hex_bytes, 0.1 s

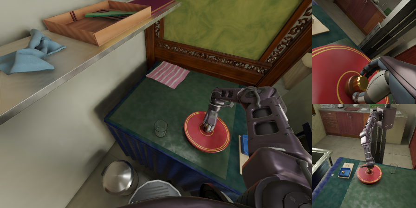R 307 626 329, 0 100 1, -37 1 -93, 37, tips 12 14 104, 20 64 106, 6 64 105, -9 34 56, -18 33 50. Base. Camera 725, 0 78 62, 100 0 0

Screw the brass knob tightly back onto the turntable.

7FC7FE7FF7FE80080CA7B80681F8008007D98008007E0800800800800800800800800800800
